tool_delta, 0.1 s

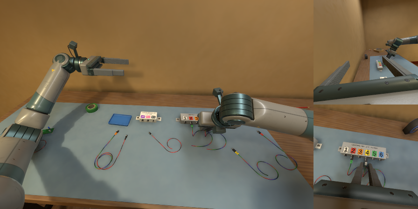R 219 449 390, 3 87 50, 100 0 -7, 20. L -151 236 574, 100 7 3, 3 -4 -100, 128. Camera 470, 0 62 78, 100 0 0

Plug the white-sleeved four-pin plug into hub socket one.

R500500500500500500480 L500500500500500500500
